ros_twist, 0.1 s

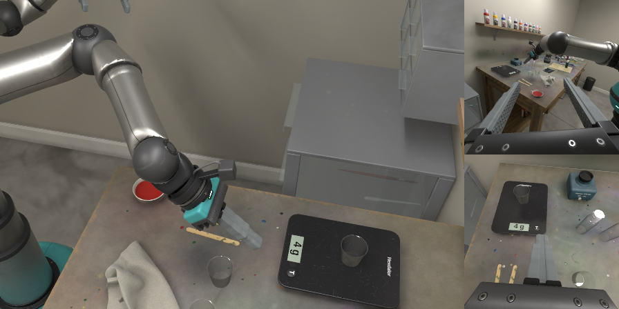R 414 -571 121, 49 -48 -73, -72 -70 -2, 0. L 420 41 267, -21 -97 -7, -95 19 24, 80. Camera 132 -962 840, 36 59 -72, 85 -53 -1

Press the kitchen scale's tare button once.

right_twist: {linear: {x: 0.051, y: -0.011, z: -0.065}, angular: {x: 0.01, y: 0.15, z: 0.13}}
right_gripper: {position: 0.000}
left_twist: {linear: {x: 0.000, y: 0.000, z: 0.000}, angular: {x: 0.00, y: 0.00, z: 0.00}}
left_gripper: {position: 0.080}
